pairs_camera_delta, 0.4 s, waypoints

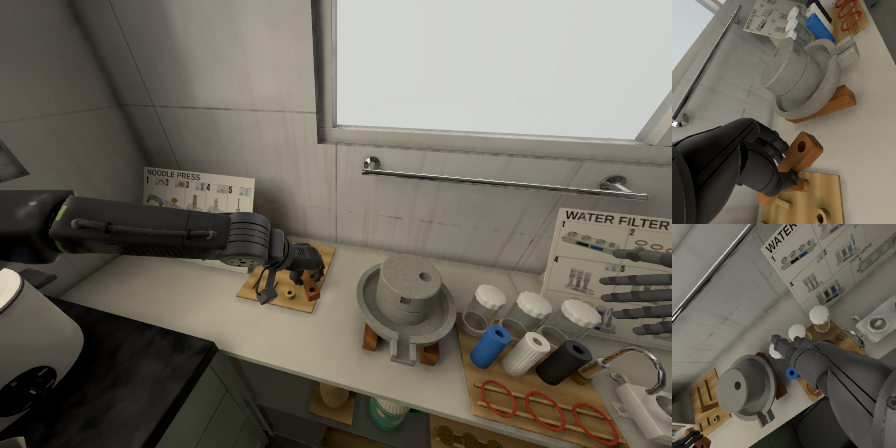R 354 74 288, -84 11 53, 53 38 76, 40, tips 58 73 72, 29 120 81, 5 132 82, -19 124 78, -41 102 71. L -65 125 500, -12 65 75, -90 25 -36, 14, tips 13 -26 104, 19 -53 105, 5 -53 105, -8 -35 47, -18 -35 43. Base. Camera 546, 0 -82 -58

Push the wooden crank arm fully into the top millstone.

R: position x=+0 y=+0 z=+0 index index_x=+0 index_y=+2 index_z=-3 middle middle_x=+0 middle_y=+0 middle_z=+0 ring ring_x=+0 ring_y=+0 ring_z=+0 little little_x=+0 little_y=+2 little_z=-3 | L: position x=+102 y=+39 z=-65 rotation rx=-0.3 ry=+23.4 rz=+16.2 grip=-14 thumb thumb_x=+0 thumb_y=-10 thumb_z=-3 index index_x=+0 index_y=+5 index_z=-1 middle middle_x=+0 middle_y=+5 middle_z=-2 ring ring_x=+0 ring_y=+0 ring_z=+0 little little_x=+0 little_y=+0 little_z=+0 | base forward=+0 left=+0 turn_left=+0.0
